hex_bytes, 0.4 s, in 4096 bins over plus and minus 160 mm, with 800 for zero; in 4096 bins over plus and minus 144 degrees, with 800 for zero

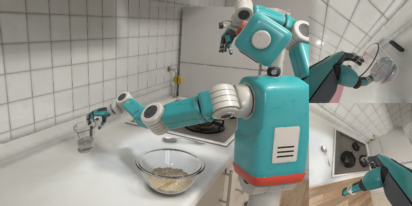R 261 99 1118, 0 100 0, -24 0 97, 63, tips 10 -8 81, 14 69 82, 3 70 83, -8 70 80, -19 69 68. L -219 397 1125, -37 93 6, 92 38 -13, 32, tips 10 -10 82, 15 -52 83, 4 -52 83, -6 -26 44, -14 -26 40. Camera 504, 1 26 97, 100 -3 0

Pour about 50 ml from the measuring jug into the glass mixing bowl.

8008008008008008000008008008008008008008008008008008008008008008007FF8548D18008008008597FA8238078008008008008008008008007F27FE8007F2
